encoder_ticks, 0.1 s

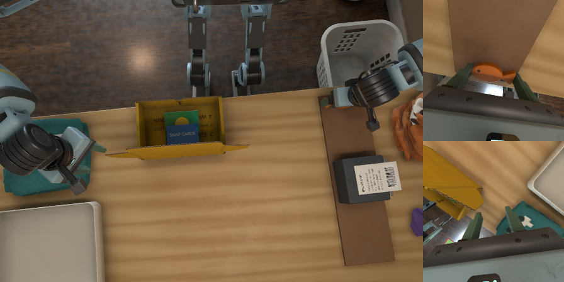R joints 118 68 -92 105 101 -84 -16, 474 -349 177, -1 20 -98, 79 -60 -13, 51. L joints 116 71 -122 133 -105 70 -112, 305 314 25, -13 -1 -99, 9 -100 0, 87. Torso joints 421. Base. Camera 552 -72 942, -15 1 -99, 2 100 0
3388,2824,1000,3241,3193,1097,1866,51,3371,2857,655,3556,855,2844,774,87,421,0,0,2048

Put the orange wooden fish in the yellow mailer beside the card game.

3388,2825,1000,3242,3193,1097,1866,51,3400,2876,676,3580,889,2881,768,84,421,0,0,2048
